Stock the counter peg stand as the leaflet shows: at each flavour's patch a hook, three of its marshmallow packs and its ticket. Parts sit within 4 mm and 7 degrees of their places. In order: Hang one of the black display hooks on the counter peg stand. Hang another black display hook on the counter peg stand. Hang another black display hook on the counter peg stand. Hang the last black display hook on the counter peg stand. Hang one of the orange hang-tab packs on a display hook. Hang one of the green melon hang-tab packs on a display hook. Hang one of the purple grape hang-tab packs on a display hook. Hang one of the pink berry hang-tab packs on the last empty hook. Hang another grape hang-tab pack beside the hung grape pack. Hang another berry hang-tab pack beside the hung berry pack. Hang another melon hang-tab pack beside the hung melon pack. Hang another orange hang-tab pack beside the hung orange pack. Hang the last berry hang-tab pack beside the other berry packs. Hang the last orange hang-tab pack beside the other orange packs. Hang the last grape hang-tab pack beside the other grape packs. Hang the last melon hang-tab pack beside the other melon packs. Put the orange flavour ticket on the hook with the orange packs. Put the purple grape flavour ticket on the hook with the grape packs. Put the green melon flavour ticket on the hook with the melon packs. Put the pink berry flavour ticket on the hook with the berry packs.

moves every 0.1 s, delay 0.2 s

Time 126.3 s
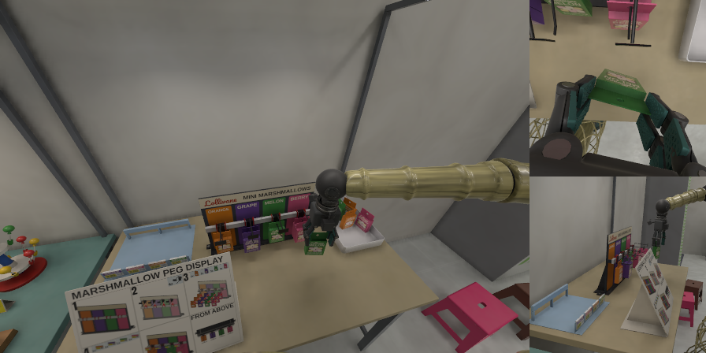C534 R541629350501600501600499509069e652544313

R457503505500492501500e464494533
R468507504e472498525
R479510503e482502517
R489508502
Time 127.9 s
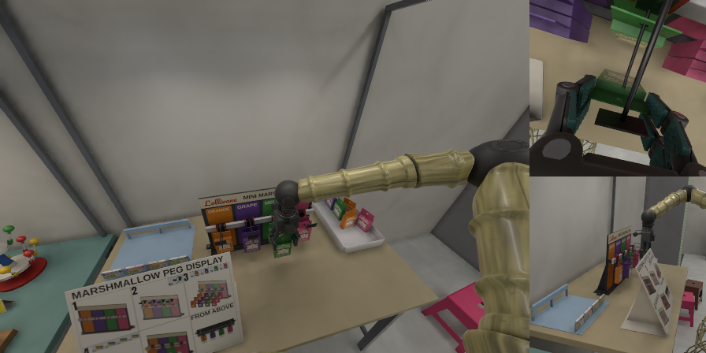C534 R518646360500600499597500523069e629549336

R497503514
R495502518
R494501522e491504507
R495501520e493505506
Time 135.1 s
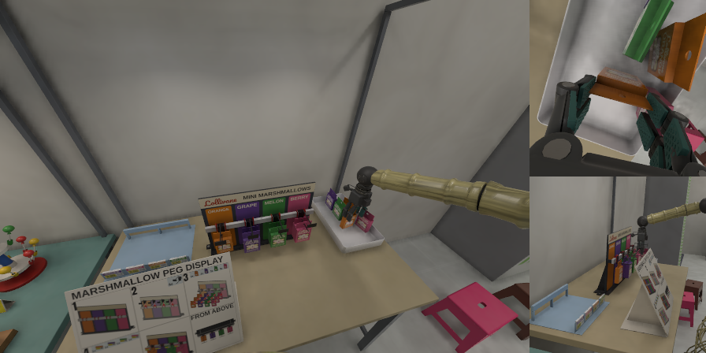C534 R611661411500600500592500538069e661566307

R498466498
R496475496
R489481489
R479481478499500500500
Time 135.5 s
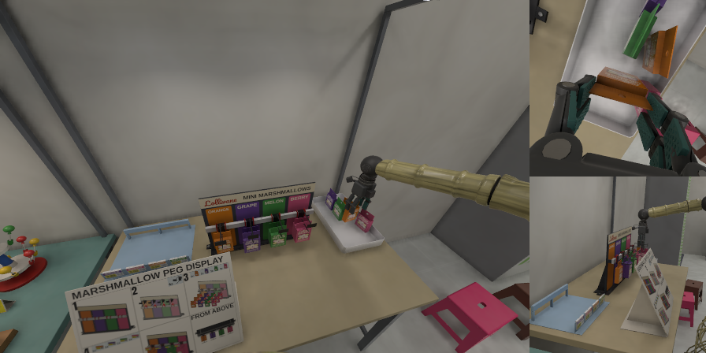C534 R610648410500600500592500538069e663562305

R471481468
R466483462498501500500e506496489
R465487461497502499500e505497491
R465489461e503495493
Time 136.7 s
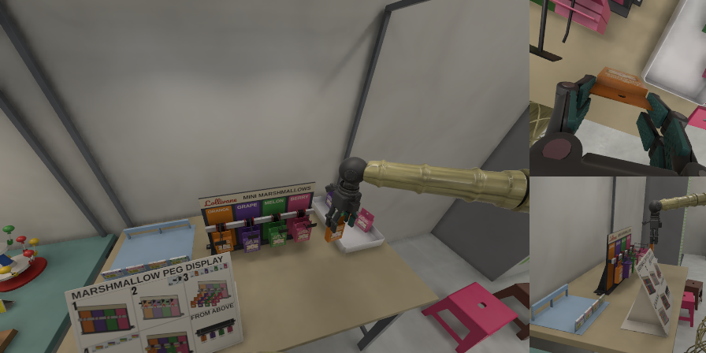C534 R568630365503600493594499533069e663552301

R452491477497501500500e475485528
R449491482497501500500e471484532
R448491487497502500500e466484535
R448491489497502500500e462484535
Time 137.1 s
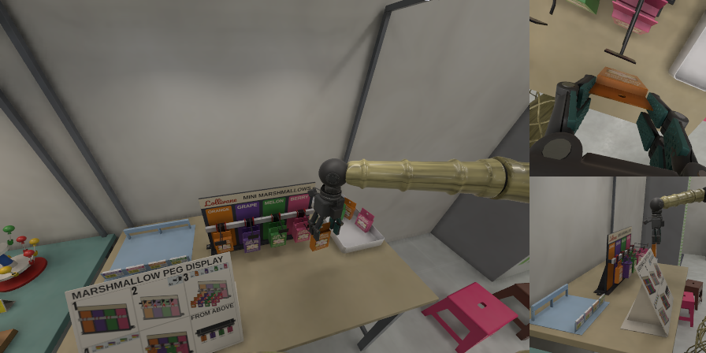C534 R547626355504599490595500531069e653546312

R447490490497501500500e460484534
R446489491498501500500e457485533
R446489491498502500500e456486531
R447490491498502500500e455487529
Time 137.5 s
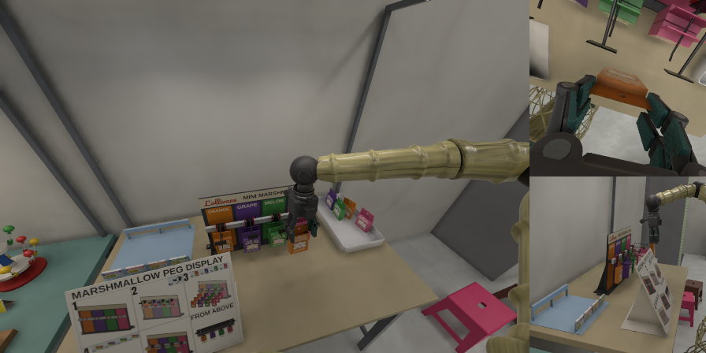C534 R525622350505599486596499529069e636538327

R448490492498502500500e455488527
R448489493498501500500e453489525
R448489493498501500500e453490522
R448490493498502500500e452492520
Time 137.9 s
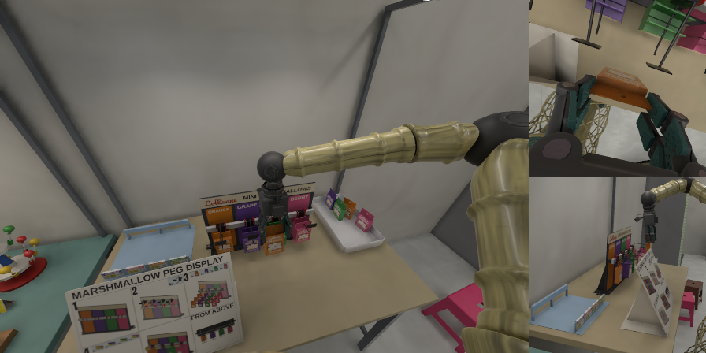C534 R502618346505598483596499526069e615533339

R448490493498502500500e452493518
R447491493e451493516
R450493493499500501500e453494513
R455498493e458496510
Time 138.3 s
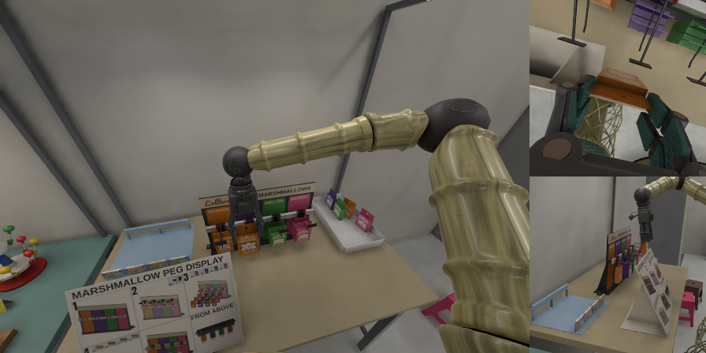C534 R479613343506598481597499524069e593529347

R465501495e466499508
R477504497e477502506
R487504498e488502503
R495503499e496502501
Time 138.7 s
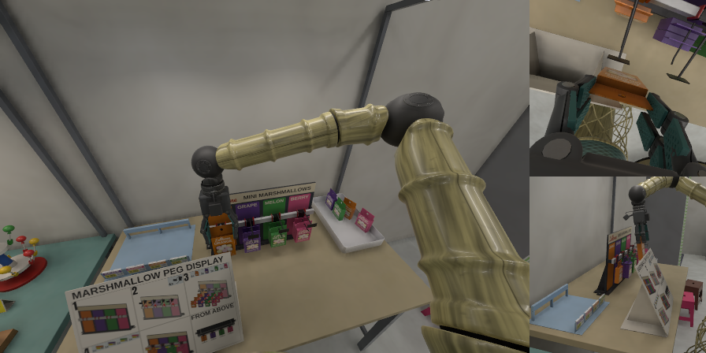C534 R464614341506598480597499524069e578528351

hold
hold
hold
hold
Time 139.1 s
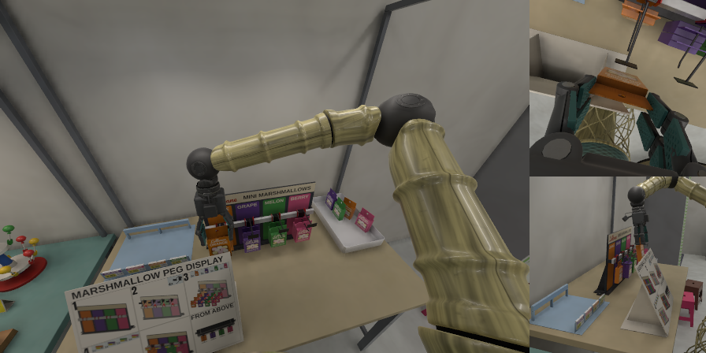C534 R462614341505598480597500524069e577528351

hold
R501500500
hold
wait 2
R499505500504500501500
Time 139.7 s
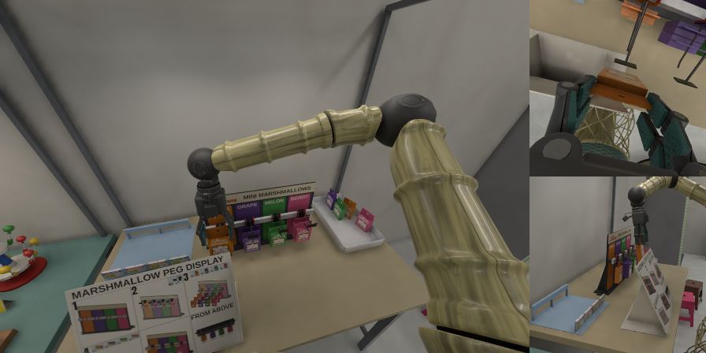C534 R462614341505598480597500524069e577528351

R500512500507500501500
R500519499507500502500e499501501
R500525498505500502500e498506503
R501531498503500501500e496510505
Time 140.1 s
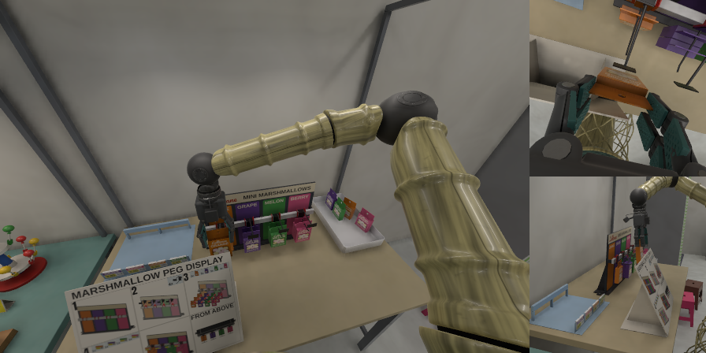C534 R462619341503599488597500524069e577527351

R501533497e494512506
R500533498501500500500e493515507
R499532501e493515507
R499529504502500501500e494513506
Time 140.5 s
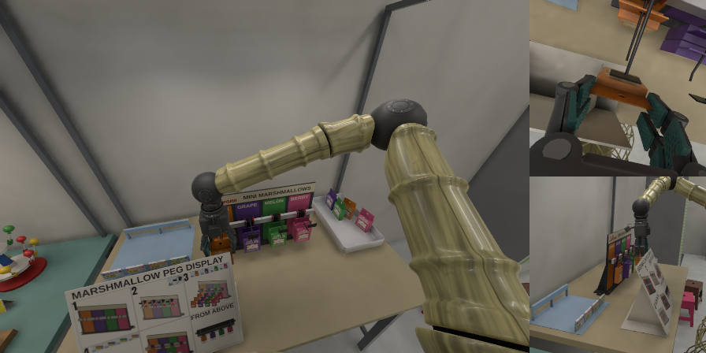C534 R463633340502600490597500524069e574533353

R499525507503500501500e495511505
R498518509503500501500e494508503
R497512510503500500500e496505502
R497508512503500500500
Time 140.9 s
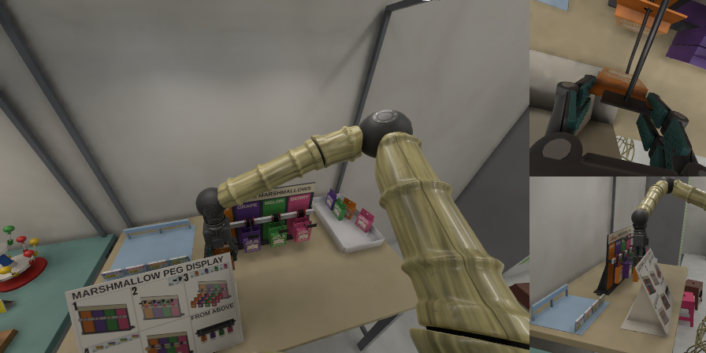C534 R462644342501600494597500525069e572538356

R497505512503500501500
R497504512504500501500
R497504513504500501500
R495503518e499504502
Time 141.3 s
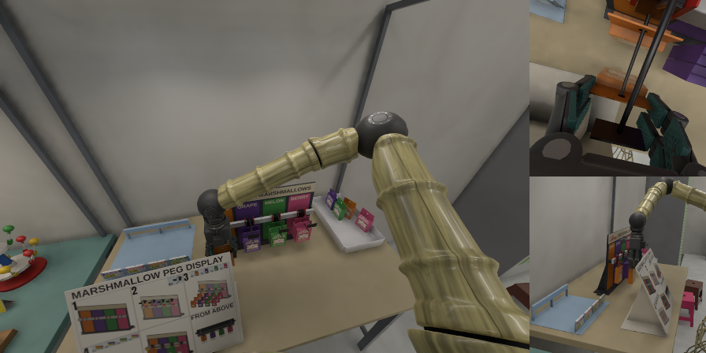C534 R461647348501600498597500525069e570538356

R495501523e499507503
R496501520e498506502
R497502513e498503501
R498501506e499502501
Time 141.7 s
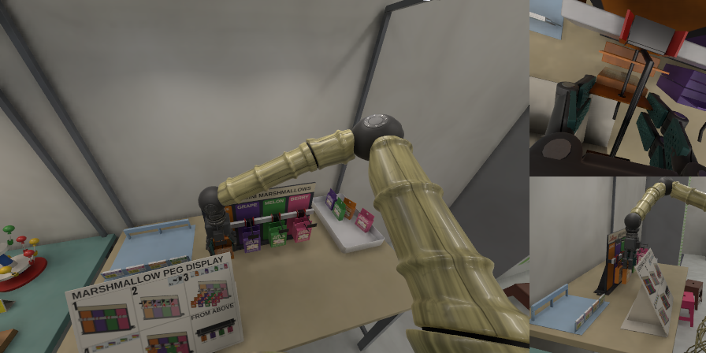C534 R459648356500600500597500524069e569541356

hold
hold
R500500500
R500500500500500500513
hold
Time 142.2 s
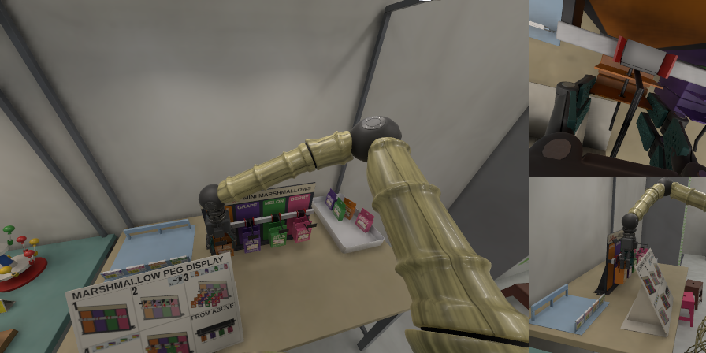C534 R458649358500600500597500525069e569541357

hold
hold
R500498499
R500491498
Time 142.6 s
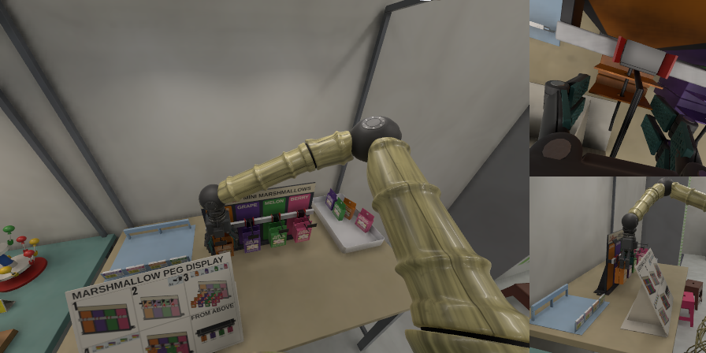C534 R458649358500600500597500525082e569541357

R500483497
R501477498e506488495
R503474501e509489495
R509466509e516487493
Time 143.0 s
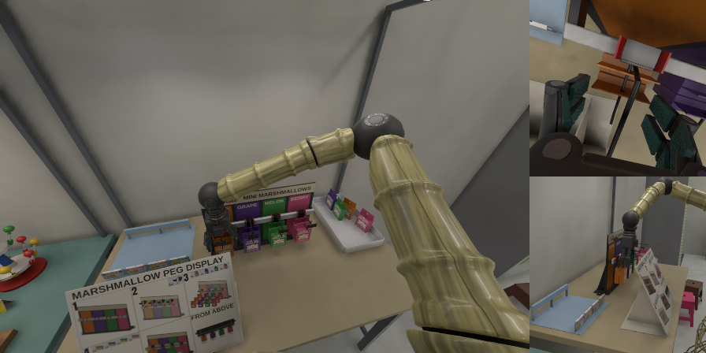C534 R458644357500600500597500525082e570537355

R516458517e523483490
R524460522e530484488
R532468523500501500500e536487487
R541480520500506500500e540493487
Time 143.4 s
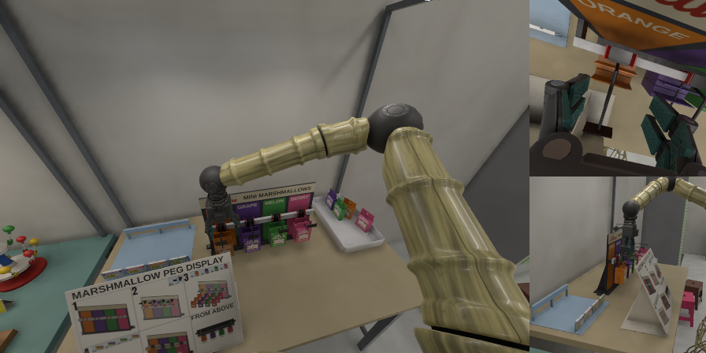C534 R464628362500600500597500524082e580531351

R548488517500510500497e544495485
R552494513500512500500e546498483
R553497510500513499500e545499481
R553499508500513499500e544500480
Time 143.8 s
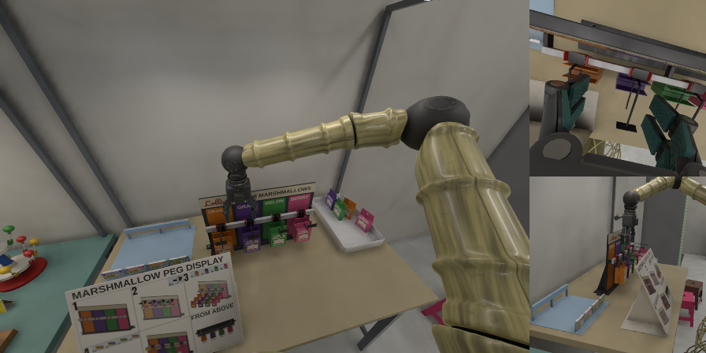C534 R483620371499600501599501514079e599529345

R553501508500514499500e544500478
R554502507500514500500e543503477
R554503506499513500500e542506476
R553504506499513499500e541506475
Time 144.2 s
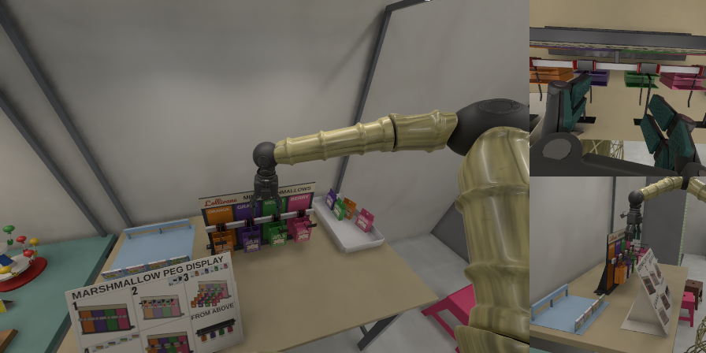C534 R506620375500600501600500494079e619529335

R553506505500514499500e539507474
R553505506500513499500e538508473
R554505507500513499500e535510473
R553506508500513499500e533511473
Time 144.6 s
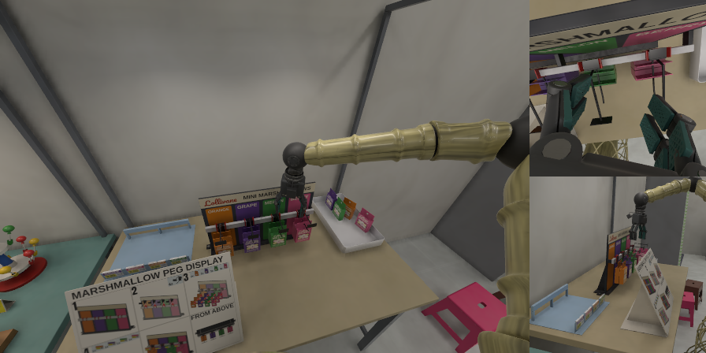C534 R530622377500600500596501473079e637533324

R553508509500514500500e530512474
R552508510500514500500e528513475
R551509511500513499500e524512477
R551510512500513499500e521512478
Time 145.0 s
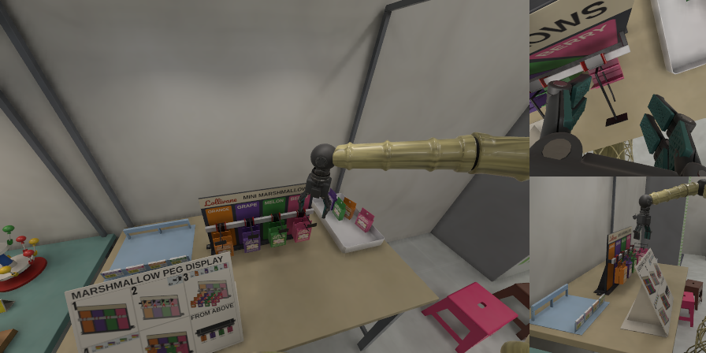C534 R554625381499600500589501454079e651539312

R551511514500513499500e520512479
R550511515500513499500e517512482
R549512517500514500500e514513485
R548514519500514500500e511513489
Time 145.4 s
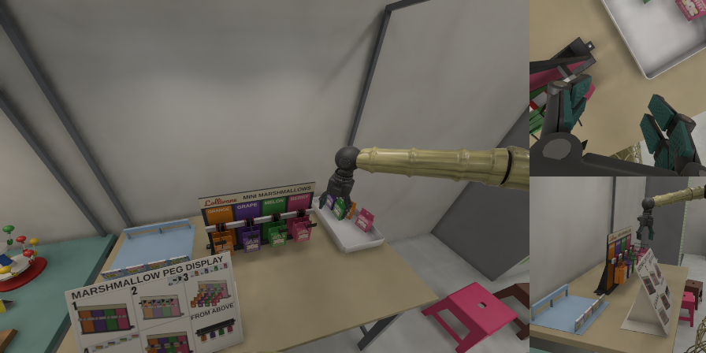C534 R576630387500600500578500438079e660544302

R547516521500513499500e508511493
R545517522500513499500e505510497
R544517523500513499500e503509499
R544518523501513499500e502510501
